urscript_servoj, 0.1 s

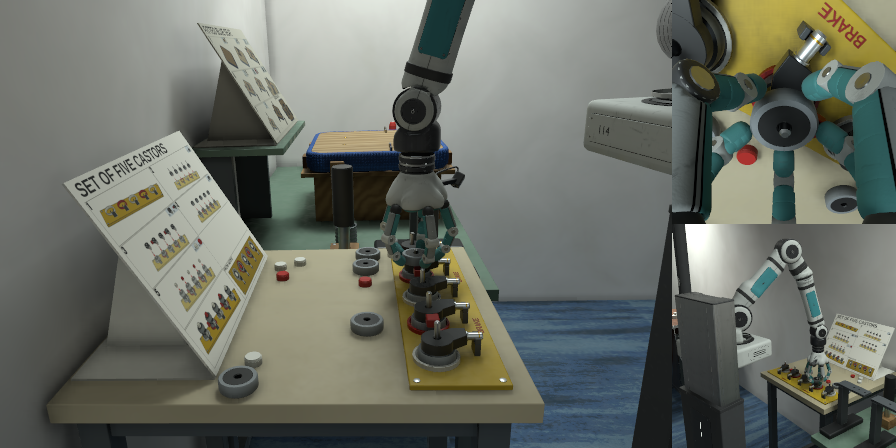R joints 26 36 127 -1 17 -87, 416 -172 54, -1 0 -100, 47 88 0, 52, tips 0 -34 146, 33 -11 146, 20 27 146, -20 28 146, -32 -10 146. Torso joints 751. Base. Camera 662 682 399, -12 -94 -31, -99 13 -4
servoj([0.4505, 0.6297, 2.2138, -0.0088, 0.3017, -1.5188])
rq_move(171)
set_thumb([0.000, -0.034, 0.146])
set_index([0.033, -0.011, 0.146])
set_middle([0.020, 0.027, 0.146])
set_ring([-0.020, 0.028, 0.146])
set_little([-0.032, -0.010, 0.146])
set_torso([0.751])
set_base([0.000, 0.000, 0.0000])

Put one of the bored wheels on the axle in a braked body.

servoj([0.4541, 0.5806, 2.2226, -0.0081, 0.3409, -1.5277])
rq_move(170)
set_index([0.034, -0.011, 0.147])
set_ring([-0.020, 0.027, 0.146])
set_little([-0.033, -0.011, 0.146])
set_base([0.000, 0.000, 0.0001])
